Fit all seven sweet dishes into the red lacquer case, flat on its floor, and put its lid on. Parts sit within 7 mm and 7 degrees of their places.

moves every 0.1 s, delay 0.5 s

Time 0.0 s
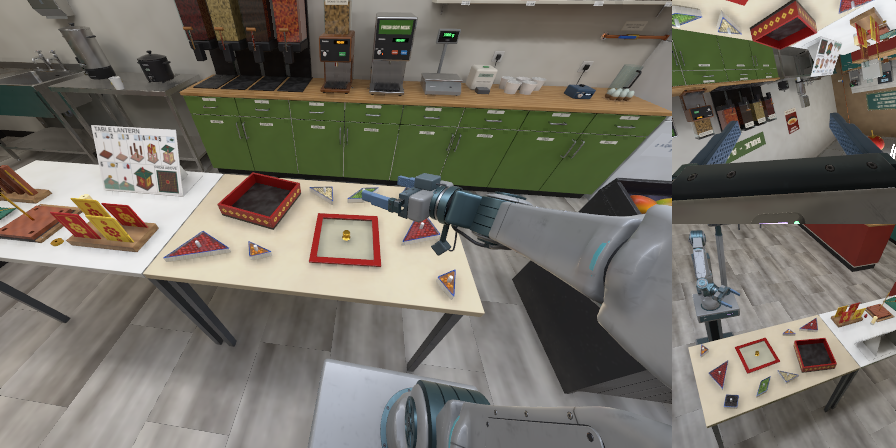C545 R526575359436527572423487437110e540518243

hold
B500500503
B499500511
B498500522
B496500534
R499500500 B495500544
B495500554
R499500499 B494500562
B493500568
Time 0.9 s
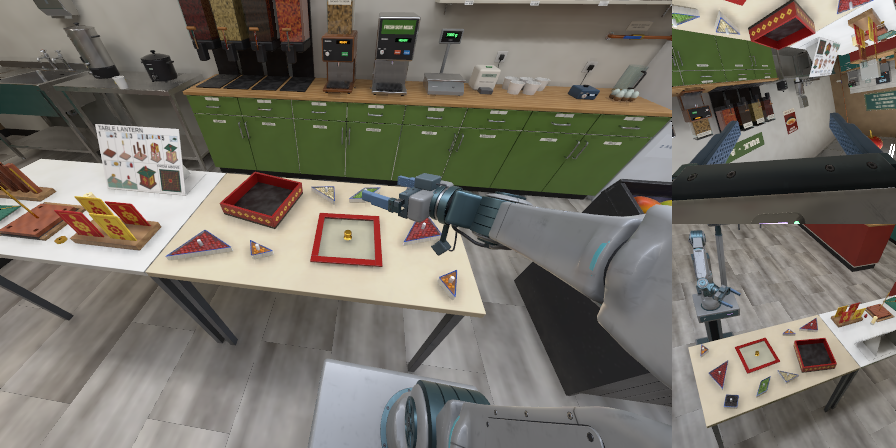C545 R526575359436527572423487437110e540518243

B493499573
B493499578
R500500501 B492499582
B492499583
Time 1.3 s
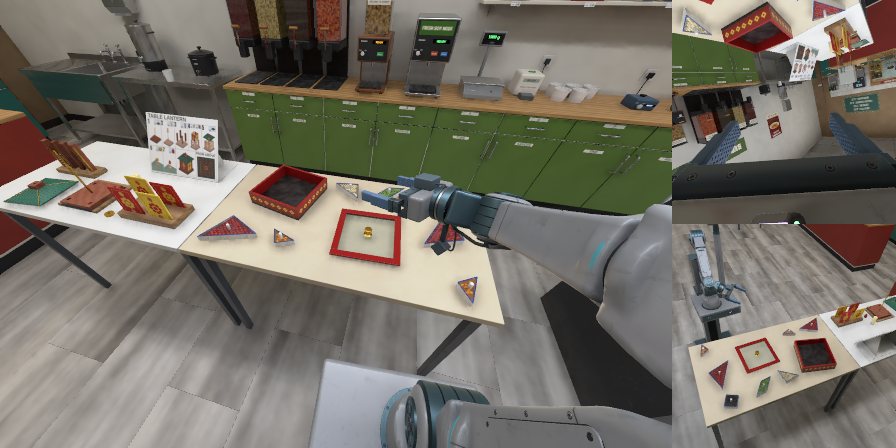C545 R526575359436527572423487437110e540518242

B492499582
B492499580
B492499576
B493499572
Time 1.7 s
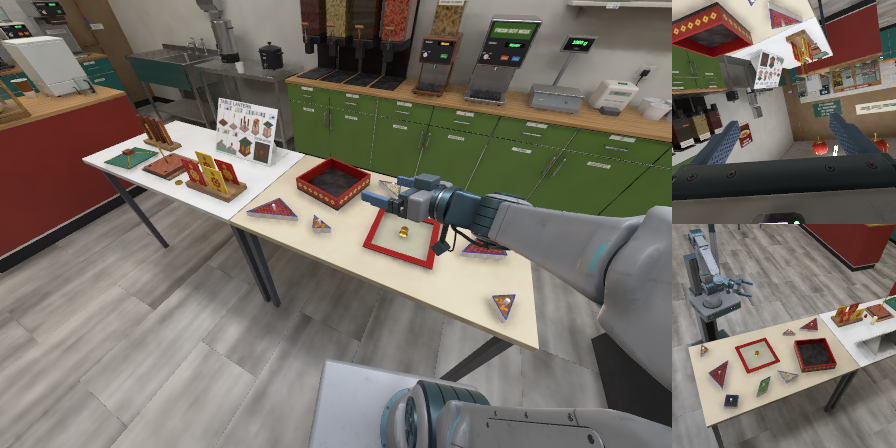C545 R526575359436527572423487437110e540518242

B493499565
B494500557
B495500548
B497500539
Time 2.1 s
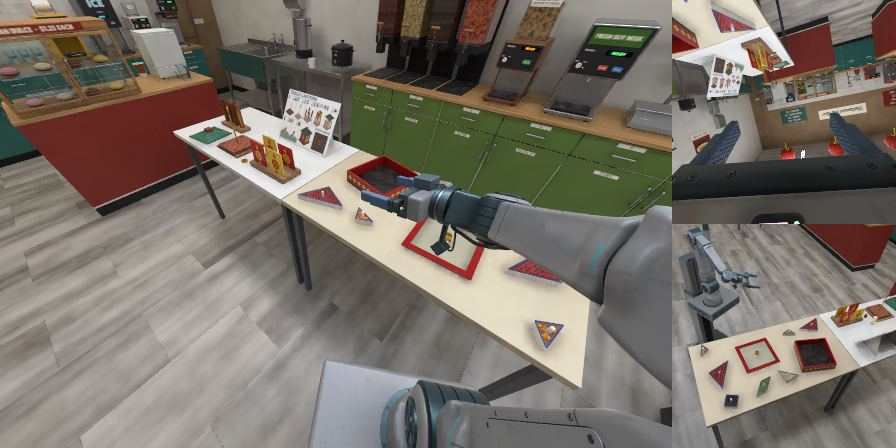C545 R526575359436527572423487437110e540518242

R501500501 B497500530
B498500518
R501500500 B500500508
R501500500 B508500509
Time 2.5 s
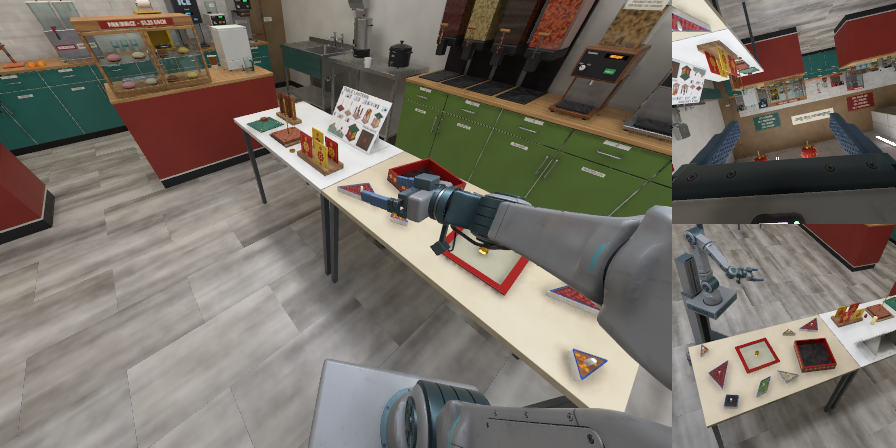C545 R526575359436527572423487437110e540518243

B522500522
B537501541
B549502556
R499501502 B557503564
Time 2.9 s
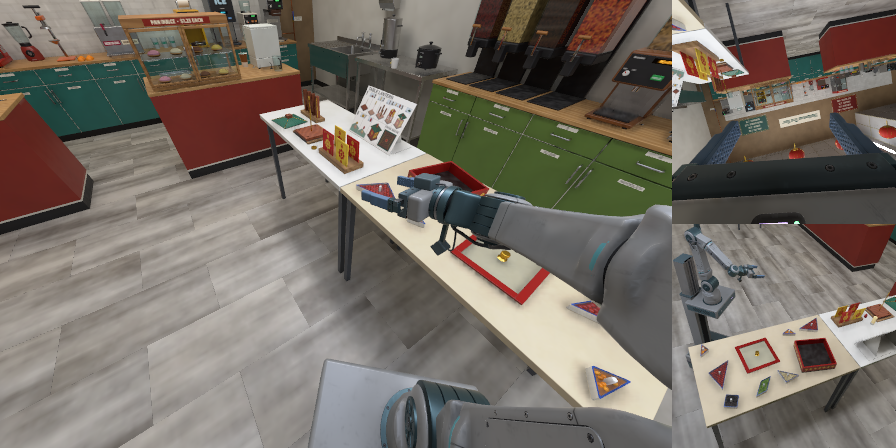C545 R526575359436527572423487437110e540518243

B560504566
B559504565
B554503558
B544502546
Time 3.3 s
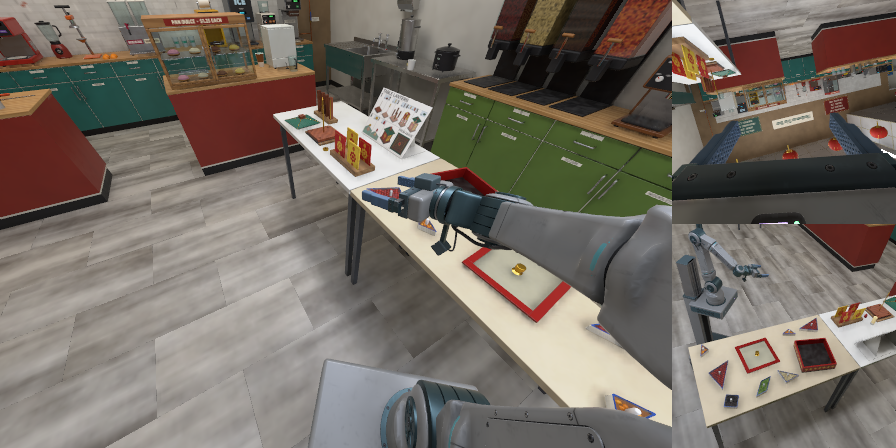C545 R526575359436527572423487437110e540518243

B530501533
B515501517
R501499497 B504501501
B501501489
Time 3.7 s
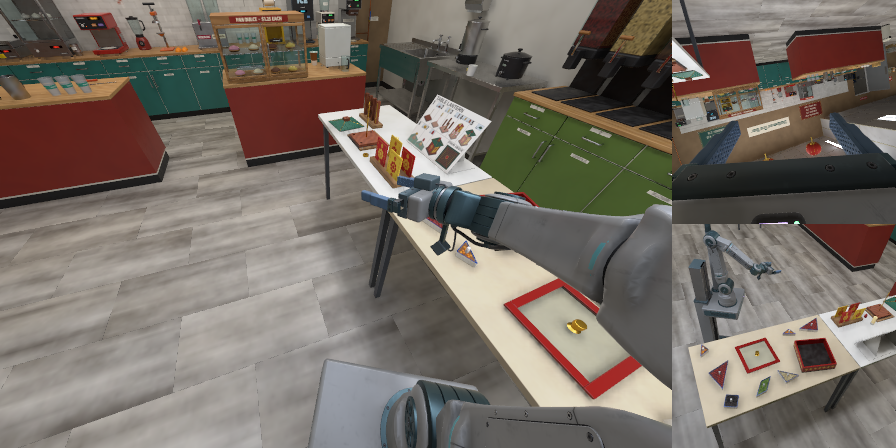C545 R526575359436527572423487437110e540518240

B503501479
R500500501 B506501470
R501500501 B509500462
B511500454
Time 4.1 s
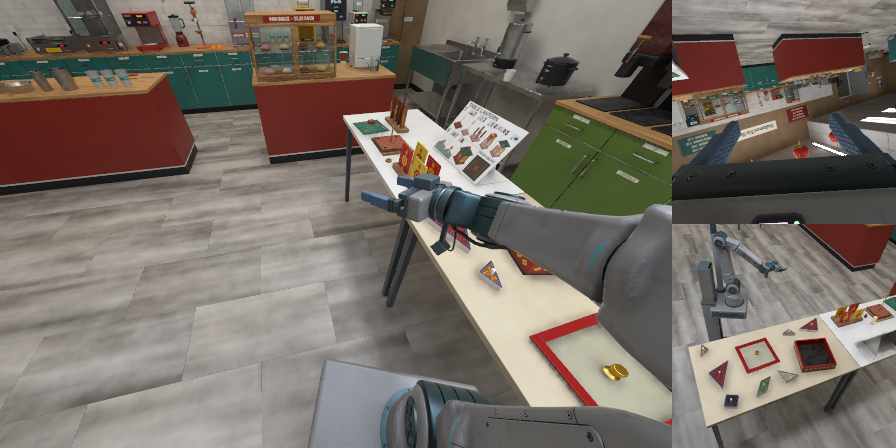C545 R526575359436527572423487437110e540518243

B512500447
B513500440
B515500433
R501500500 B516500427
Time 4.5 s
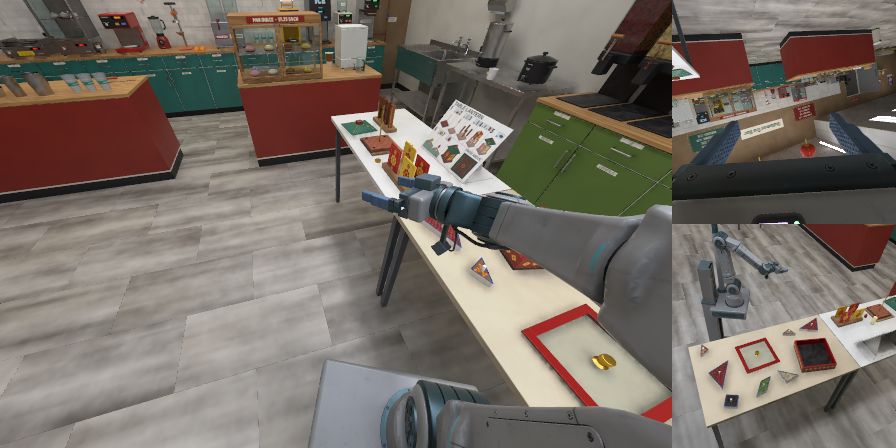C545 R526575359436527572423487437110e540518243

B517499422
B518499417
B519499414
B519499412
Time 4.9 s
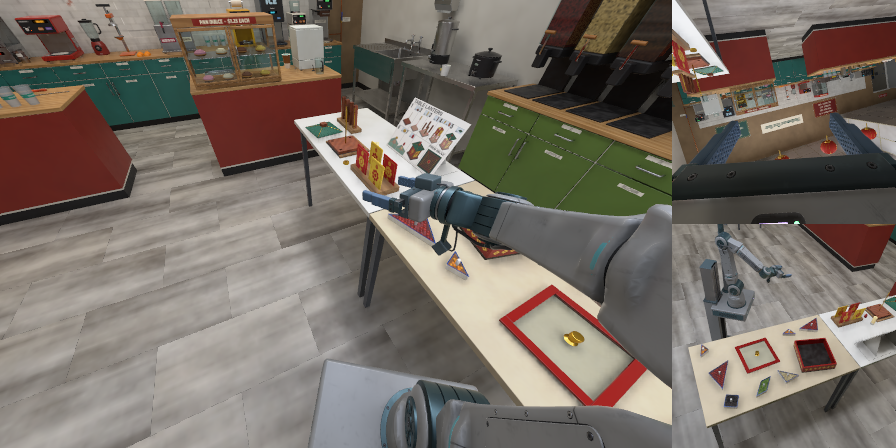C545 R526575359436527572423487437110e540518243

B519499411
B519499410
B519498412
B519498413
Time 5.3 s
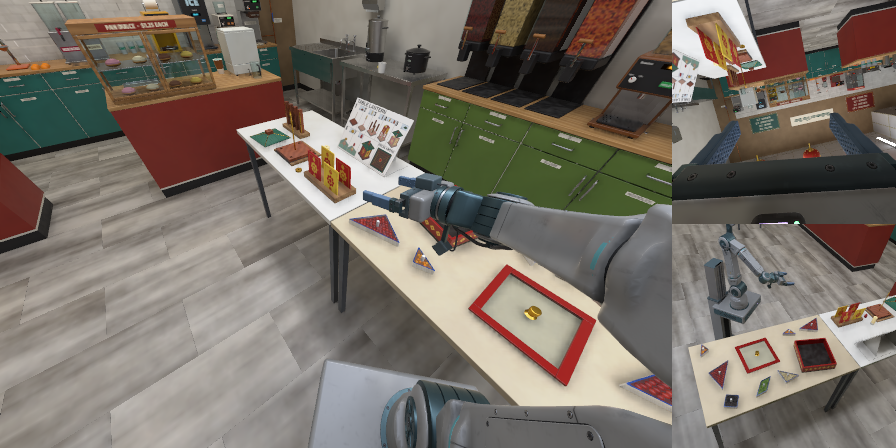C545 R527575359436527572423487437110e540518243

B518499417
B517499422
B516499427
B515499432
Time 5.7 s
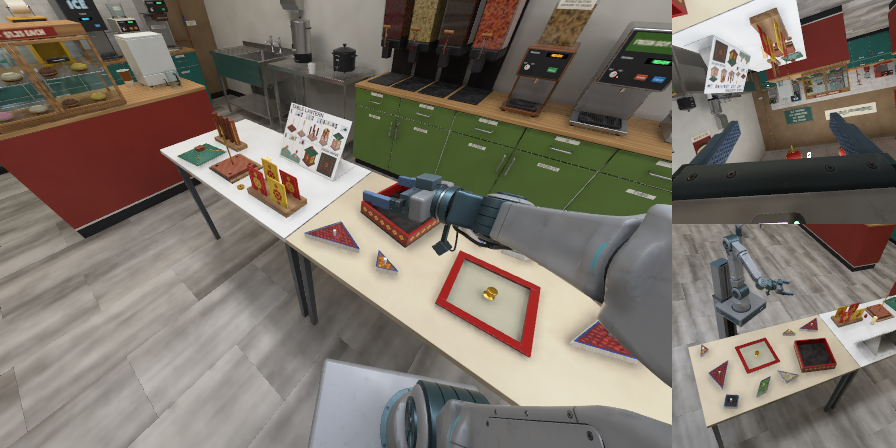C545 R527575359436527572423487437110e540518243

B514499439
B512499447
B510499455
B508499464
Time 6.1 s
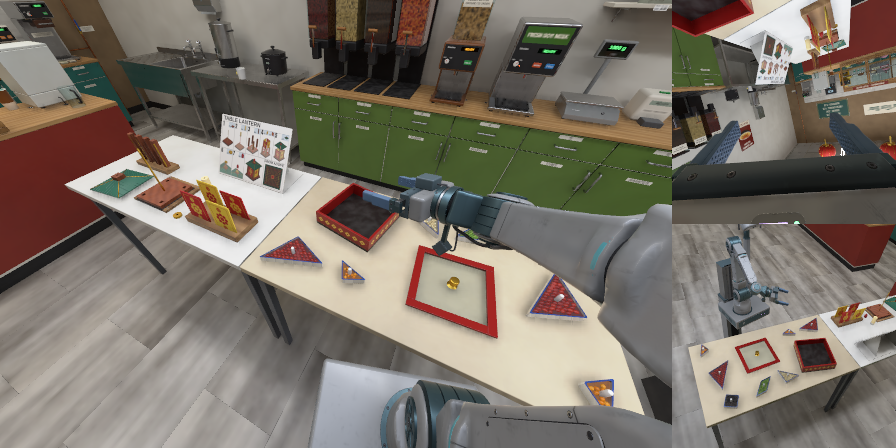C545 R527575359436527572423487437110e540518243

R499500500 B506500473
R499500500 B505500482
B503500491
hold
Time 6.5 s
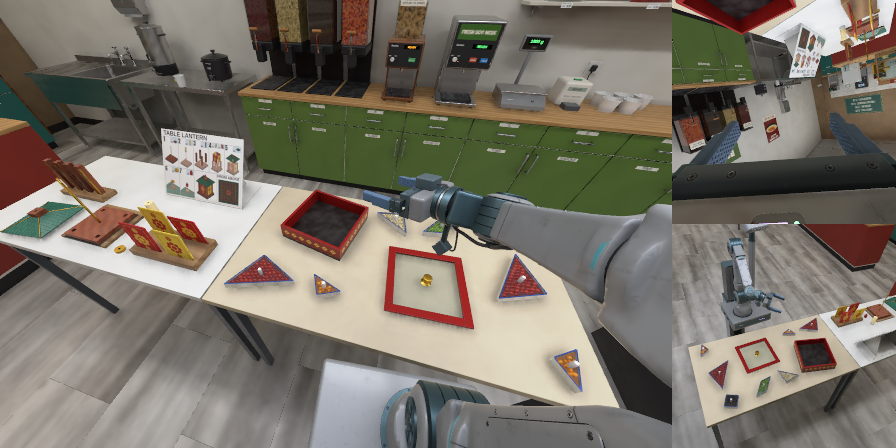C545 R526575359436527572423487437110e540518243

hold
hold
R499500500
hold
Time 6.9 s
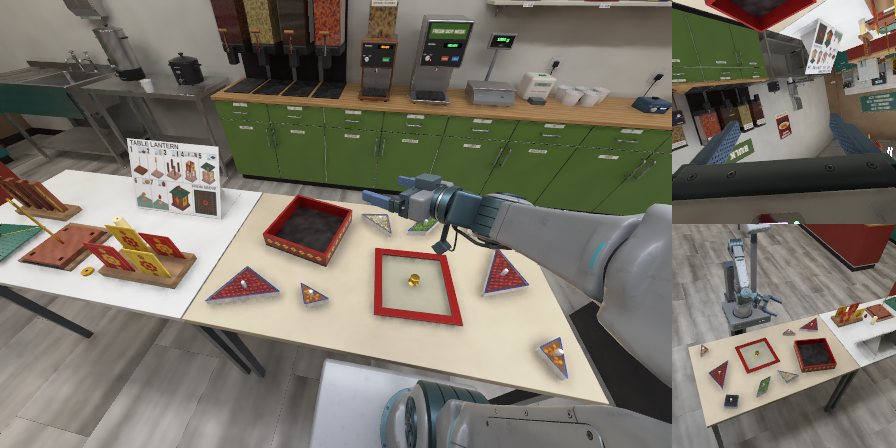C545 R526575359436527572423487437110e540518243

hold
hold
hold
hold
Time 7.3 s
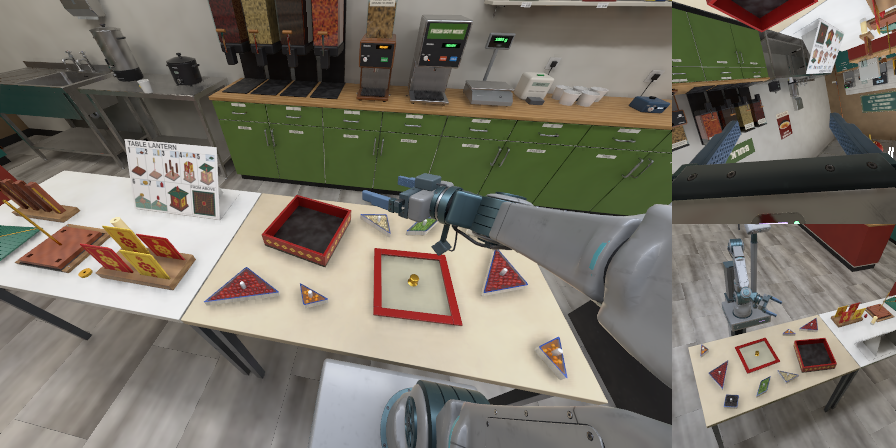C545 R526575359436527572423487437110e540518243

R502501503500500498500
R505503507501499495500
R508506512502498491500
R512509517502497488500
R516511521503496485500
R520514525503495481500
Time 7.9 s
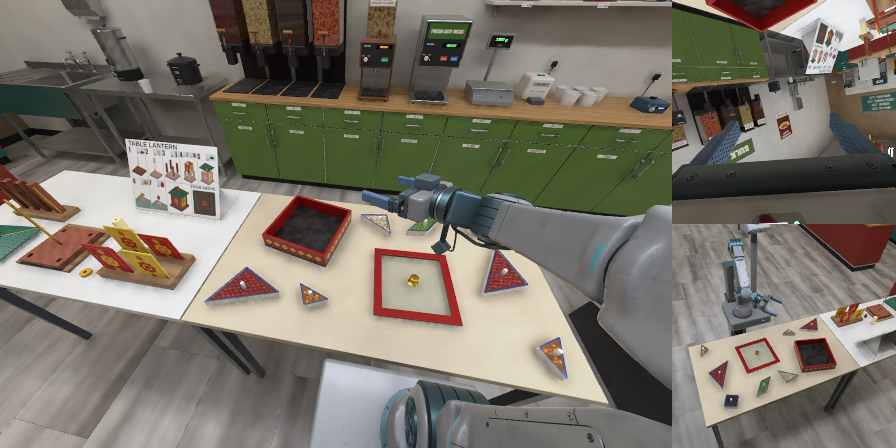C545 R526576360437528572423489437110e540518243

R524517529504493478500
R529520532504492476500
R535524535504491474500
R540527536504489472500
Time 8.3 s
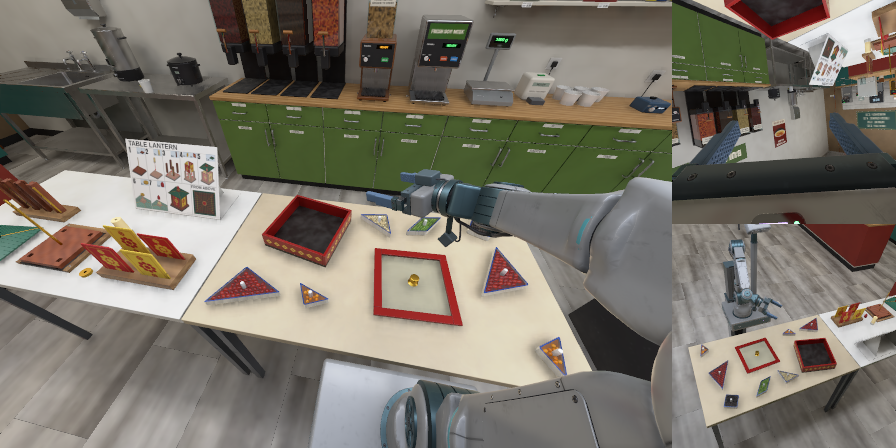C545 R531579366439536570425503434110e542517251

R546531537504488471500
R551534538503487470500e520512548
R555535537503485469500e524516548
R560537536503483469500e525520547
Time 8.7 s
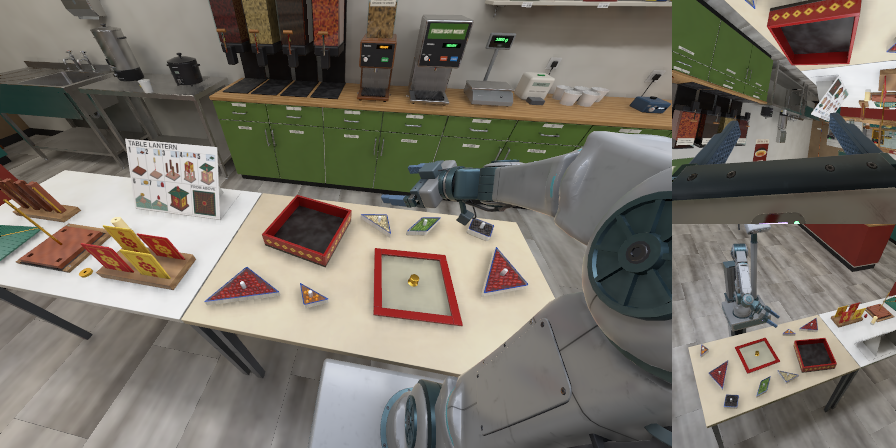C545 R543587379446552566440530426110e545517268

R562539535502482469500e525524547
R565540533501482469500e527527544
R567541530501482470500e528530541
R567541527500481471500e528532538
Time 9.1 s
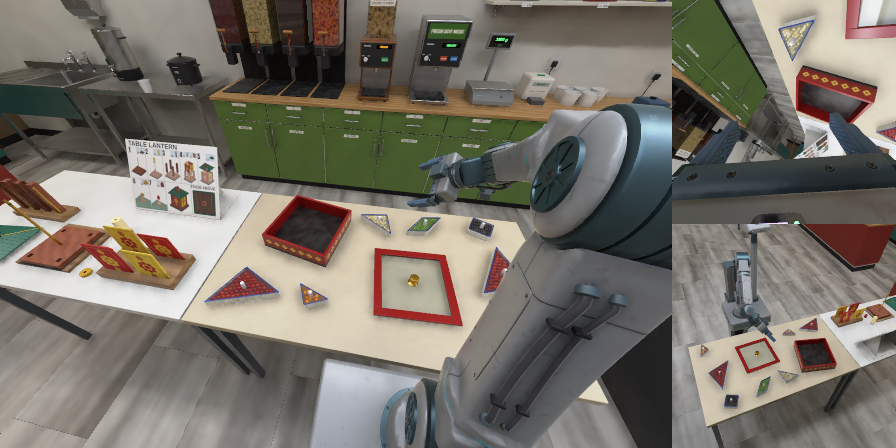C545 R565601394460570559475553419110e553522288

R565540524499481472500e528534534
R563539520499482474500e527535529
R561537516498483476500e526536525
R557535513497483477500e524535522
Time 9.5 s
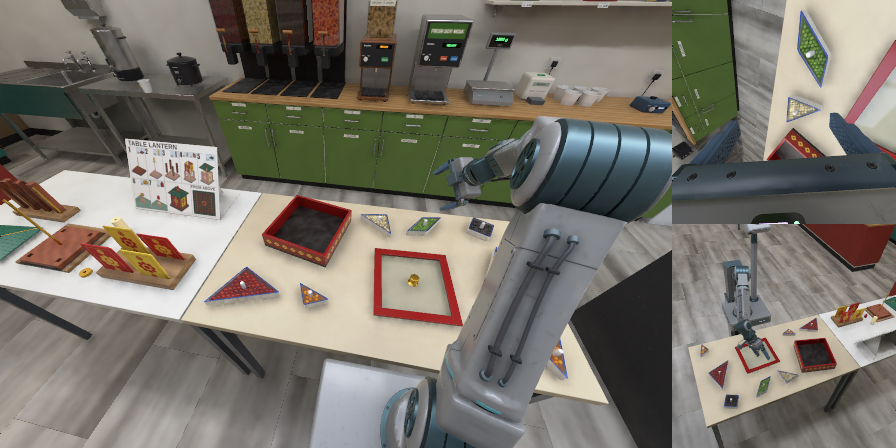C545 R592618408480583551523555419110e565534308

R552532511497485479500e522533518
R545529508497486482500e519531514
R540525505497488484500e516528511
R534521503497490487500e514524508
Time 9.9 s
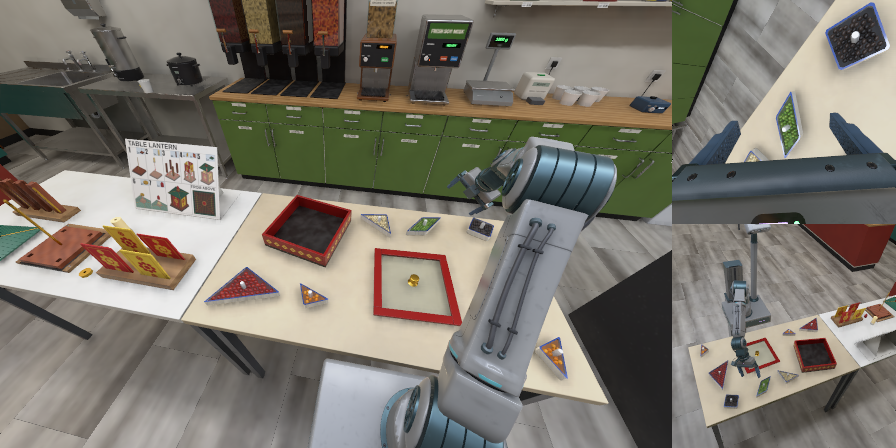C545 R619635416499589545562536430110e577549321

R527517502498492489500
R521513502499494492500
R514509501499496494500
R507504500499498497500
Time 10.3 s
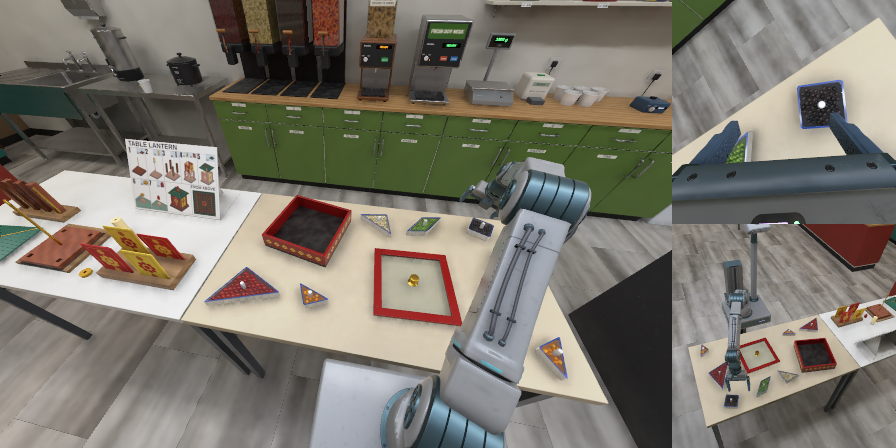C545 R639648420514590542582513445110e586563327

R502501500
hold
hold
hold
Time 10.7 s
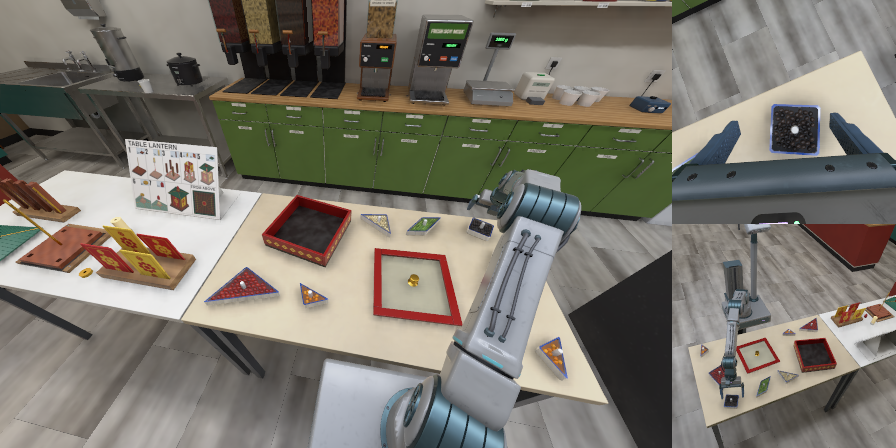C545 R649654420521589541588501453110e589570329

R500508495500502500460
R500518491500504500460
R500524491500504500460
R500523494500503500464
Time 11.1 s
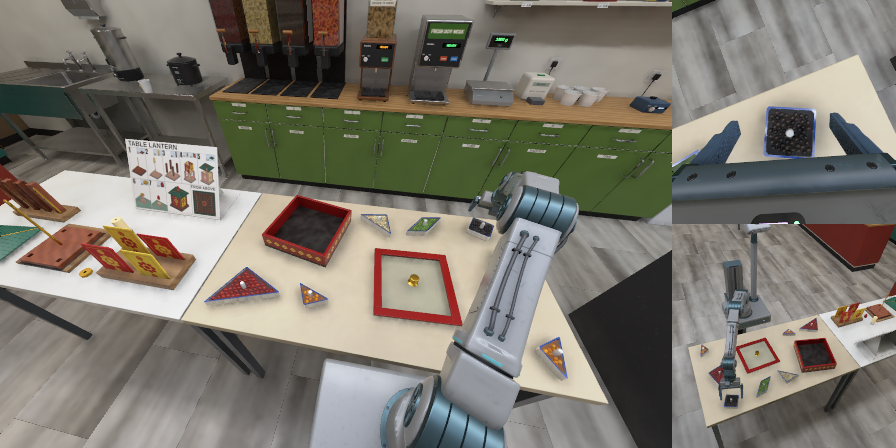C545 R649655420521589541589500453110e589570329

R500519497
R500514499
R500506500
hold
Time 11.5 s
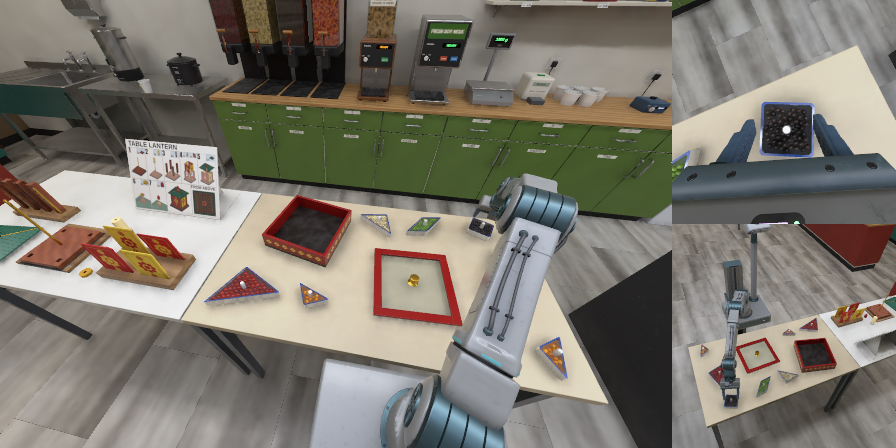C545 R649662417523589540586500449037e589570330

hold
R500500500500500500466
hold
hold
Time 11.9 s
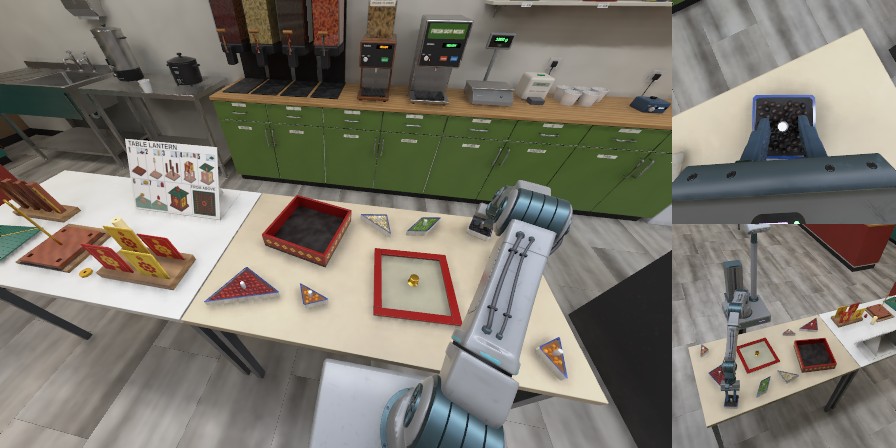C545 R649667417524589540586500449034e590573331

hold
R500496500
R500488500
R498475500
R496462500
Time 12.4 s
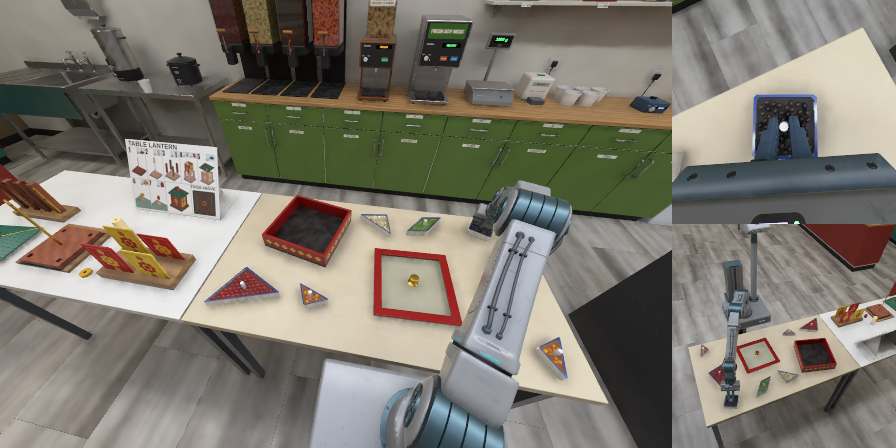C545 R650667417524589539586500449013e590573331

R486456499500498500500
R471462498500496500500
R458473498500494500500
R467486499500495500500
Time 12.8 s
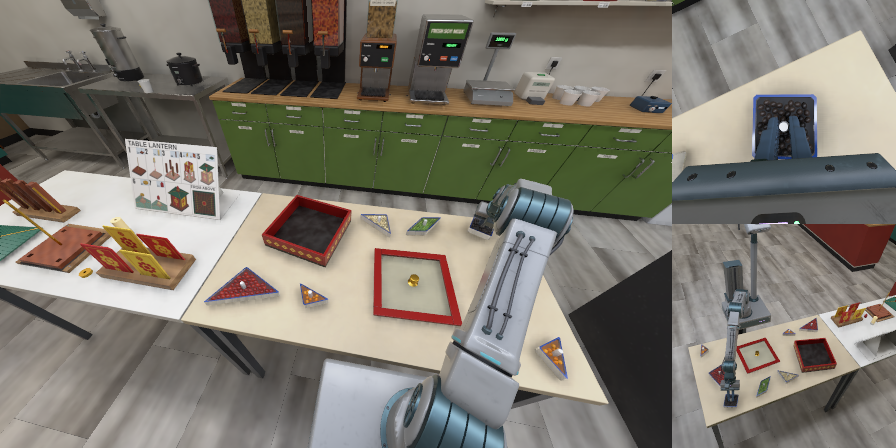C545 R649662417524589539586500449013e589570330

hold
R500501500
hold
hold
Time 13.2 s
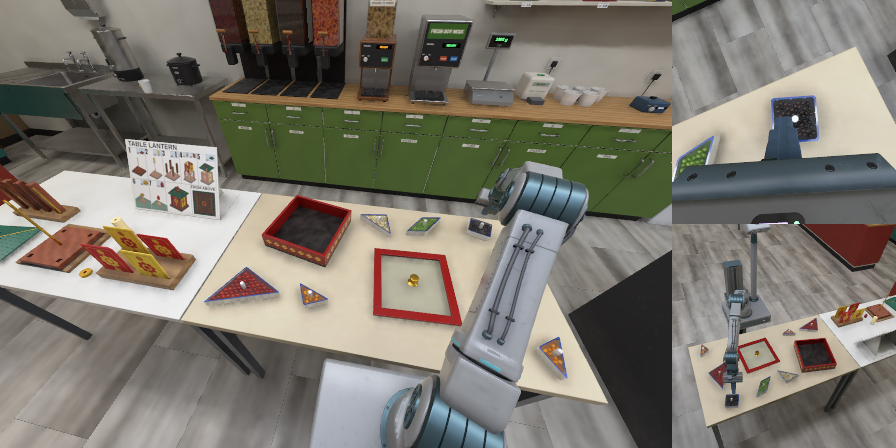C545 R636645417521589541589500454000e582557326

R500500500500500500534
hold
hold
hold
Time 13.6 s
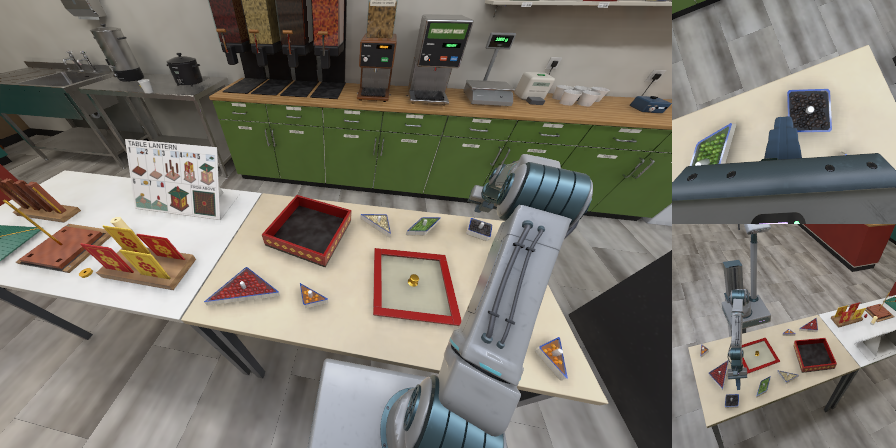C545 R635645417521589541589500455000e580556325

R502501500
R507505500500501500500
R514510500500502500500
R523517500500504500500
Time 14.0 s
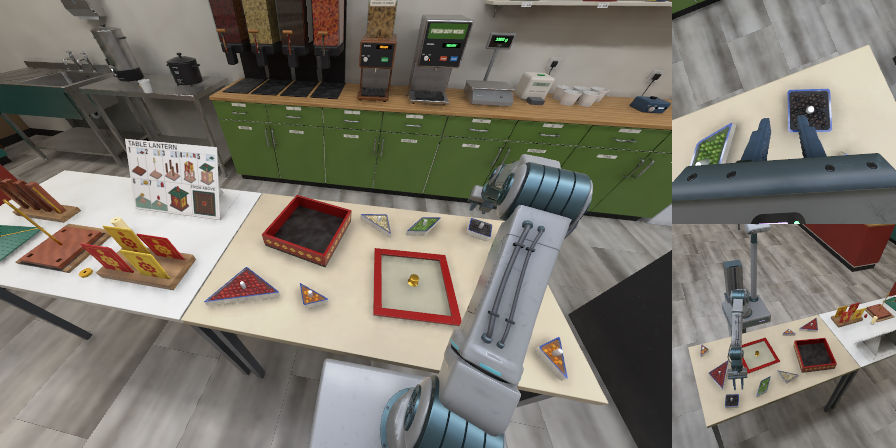C545 R635645417521589541589500455034e581556325

R527523501500505500500
R524528501500505500500
R518530501500505500500
R510528500
